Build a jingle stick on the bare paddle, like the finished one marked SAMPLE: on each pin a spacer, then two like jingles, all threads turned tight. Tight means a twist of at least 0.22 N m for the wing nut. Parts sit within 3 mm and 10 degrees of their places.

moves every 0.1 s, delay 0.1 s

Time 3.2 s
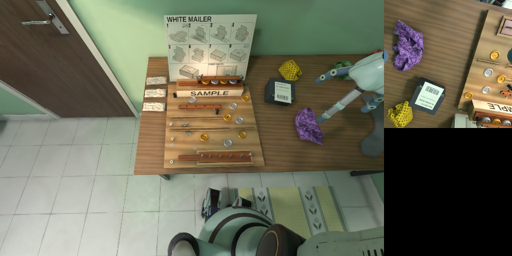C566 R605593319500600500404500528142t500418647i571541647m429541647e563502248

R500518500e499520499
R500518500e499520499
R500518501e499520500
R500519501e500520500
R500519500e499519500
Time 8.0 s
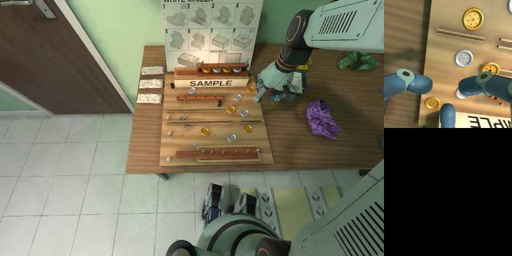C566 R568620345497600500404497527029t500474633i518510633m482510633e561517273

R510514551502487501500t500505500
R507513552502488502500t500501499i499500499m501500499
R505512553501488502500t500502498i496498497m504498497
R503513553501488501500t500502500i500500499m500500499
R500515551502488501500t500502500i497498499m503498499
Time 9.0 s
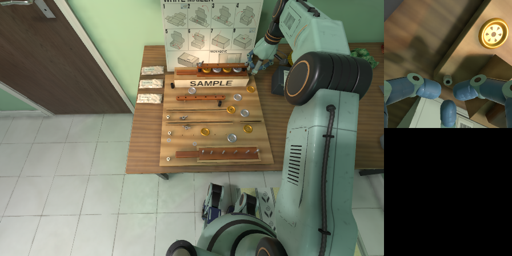C566 R572637390492600499401492489017t500482632i514508631m486508631e565560306

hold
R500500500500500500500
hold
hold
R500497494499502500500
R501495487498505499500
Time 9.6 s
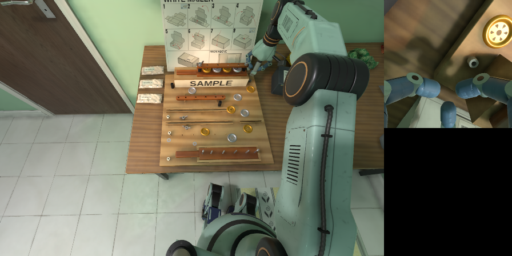C566 R572638391493600500401493489020t500482632i515509632m485509632e565559306

R501493473496510497500
R500493461493516496500
R498492456492521495500
R496492456490523494500
R491492462489523494500
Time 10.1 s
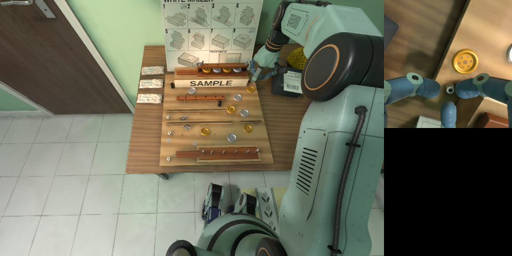C566 R572635375497600493401498513020t500482632i515509632m485509632e564543298

R487493470490522494500
R488496478492517495500
R490498486495511498500
R494499493
R499500498499501500500
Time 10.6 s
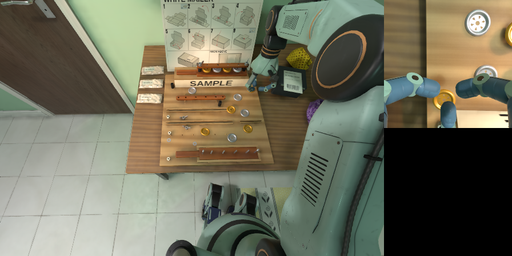C566 R567631359501598478412511546020t500482632i515509632m485509632e560535293

hold
hold
Rt500494500i506503500m494503500
Rt500485502i516509505m484509505
Rt500481510i522512513m478512513
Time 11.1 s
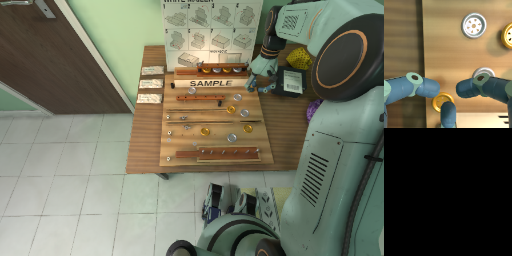C566 R567632359501597478412511546023t500480633i517510632m483510632e560536293

Rt500466513i527515512m473515512
Rt500467510i531518508m469518508
Rt500463504i533519503m468519503
Rt500478501
Rt500485499m488507499
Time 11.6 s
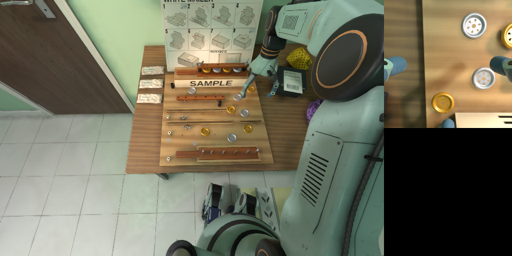C566 R567632359501597478412511546131t500428648i565537648m436537648e560536293

hold
hold
R500504500t500499500
R500508500
R500509500
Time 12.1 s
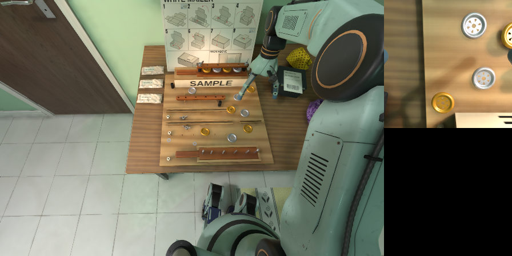C566 R567632359501597478412511546142t500418646i571541647m429541647e560536293

R500508500
R500508499
R500508500
R501505502
R503502503
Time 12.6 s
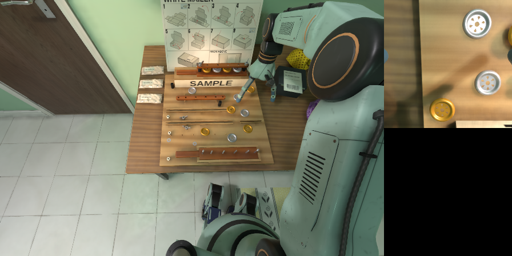C566 R567637358501597478412511546142t500418647i571541647m429541647e560538295

R505500504
R507500505
R507500506
R506500505
R503500503
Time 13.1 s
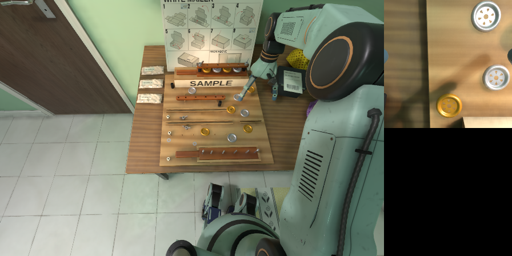C566 R570637361500597478412511546142t500418647i571541647m429541647e562541296

R500498500
R498490499
R497484498
R498488498
hold
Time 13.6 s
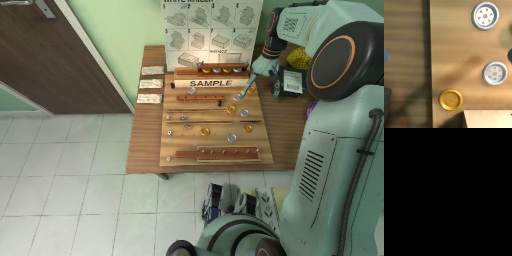C566 R570633361501598478412511546142t500418647i571541647m429541647e562539295

hold
hold
R501497504501498500500t500511500i491495500m509495500
R501495508502496501500t500512500i490494500m510494500
R501498511503494502500t500511499i491495499m509495499
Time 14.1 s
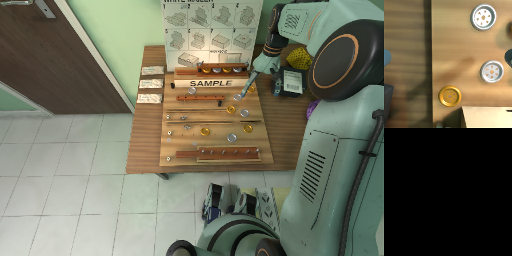C566 R570631363501598479411510544129t500427647i563536648m437537648e562539295

R502502511503493502500t500507500i492495499m508495499
R502503510503493502500t500506500i491495499m509495499
R502503510503493502500t500505500i490494500m510494500
R501503508503494501500t500506500i489494500m511494500
R501503507503495501500t500507500i489494500m511494500
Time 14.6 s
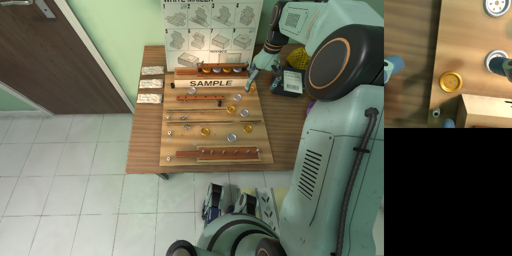C566 R570632368500599484406505533104t500437647i551529646m449529646e562541297

R501502507503495501500t500508500i489494500m510494500
R502502507502496501500t500508500i489494496m510494496
R501502506502496501500t500508500i490494492m510494492
R501502506502496501500t500508500i488493487m512493487
R501502505502496501500t500510497i490494490m511494490
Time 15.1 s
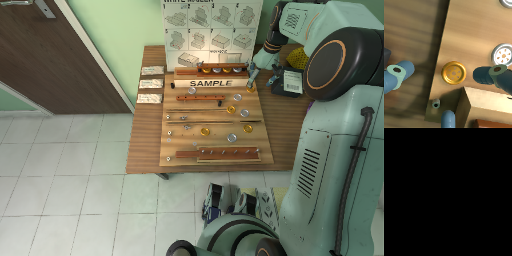C566 R571634372499599488403502524065t500451647i531518638m469518638e563543298

R501502505502497501500t500512492i491495494m510494494
R501502505502497501500t500512489i492495498m509495498
R501501505502496501500t500512490i493496500
R500501505501497501500t500510494m504497500
R500501505501497501500t500508497i496497500m504497500
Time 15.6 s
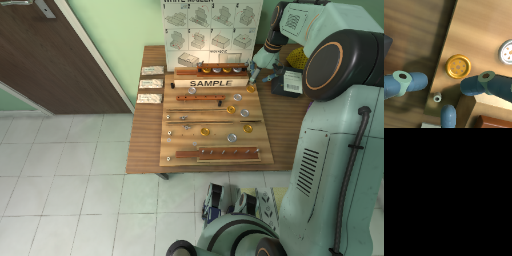C566 R571635375498600491402499518033t500470634i519511633m481511632e563544299

R501502505502497501500t500506499m503498500
R501502504502497501500t500505500
R501502503501497501500t500505500
R500501504501497501500t500503499i498499499m502499499
R500501504501497501500t500506497i492496496m507496496
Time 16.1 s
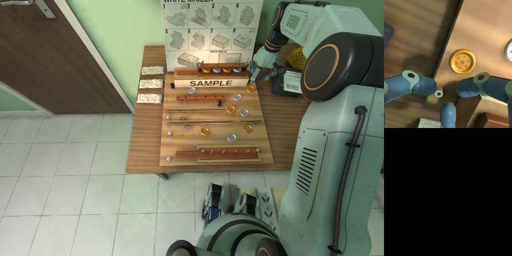C566 R572635377496600494401497512023t500479633i516509632m484509632e564546299

R501501504501497501500t500502499i497499499m502499499
R501501504502498500500t500505498i495497497m505497497
R501501504502498500500t500500501i504502502m496502502
R500501504501497501500
R500501504501497501500t500498502
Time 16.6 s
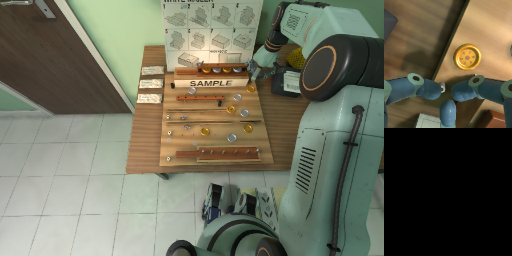C566 R572636379495600496400496507015t500483631i513507631m487507631e564547300

R501502503501498501500t500499501
R501502503501498501500
R501501504501498500500
R501501504501498500500
R500502503502498501500
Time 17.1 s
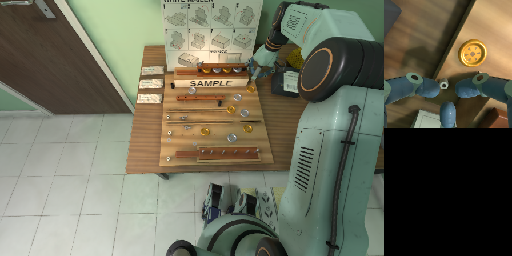C566 R572637382494600497400494502020t500481632i516509632m484509632e565549301

R500502502502498501500
R500501502501498501500
R501501503501498500500
R501502503501498500500
R500502502501498501500
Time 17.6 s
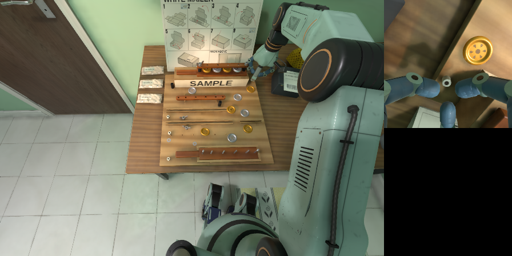C566 R572638383493600499400493498021t500481632i516509632m484509632e565549301

R500503501
R500503501500499500500
R500503501
R500503500
hold
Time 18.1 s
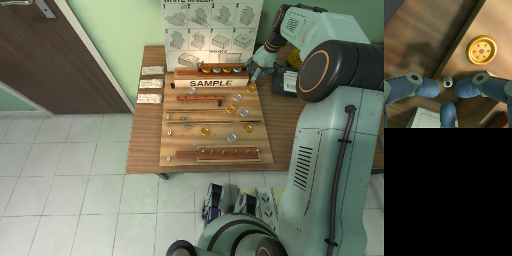C566 R572639383493600500400493497021t500481632i516509632m484509632e565550302

hold
hold
R500506500
R499511500
R499512500
R499510500t500505500i496498500m504498500
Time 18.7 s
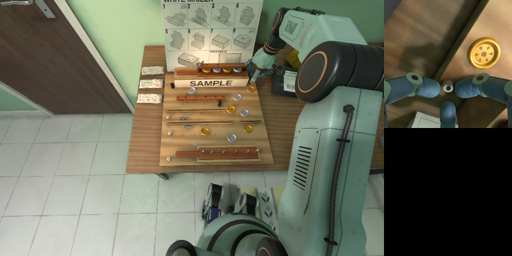C566 R572642383493600500400493497021t500481632i516509632m484509632e565552302

R499507500
R500504500t500505500i496498500
Rt500504500i496498500m504498500
Rt500504500i496498500
Rt500499500i500499500m501499500
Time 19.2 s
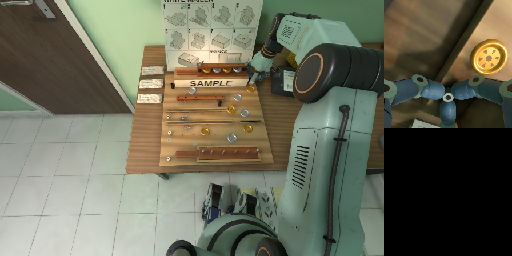C566 R572645384493600500400493497010t500487633i511507633m488507632e565553303

Rt500501499i498498498m502499498
R500499499500501500500t500503497i495497495m505497496
R500493493t500504497
R501486485500502500500t500504498i495498497
R501486470500505499500
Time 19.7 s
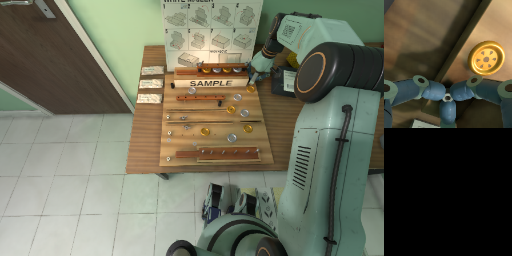C566 R572644382493600500400493498008t500488632i510505631m489506632e565550302

R500490455500508499500
R498492446499509499500
R496493445499509499500
R494494445499508499500
R492494445499508498500
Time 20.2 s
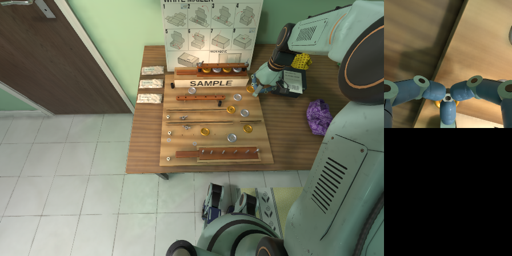C566 R572638359494600501401494512008t500488632i510506632m489506632e564528286

R489494446498509498500
R487493446498509499500
R486493447499509499500
R484494448499509499500
R482494449498509499500
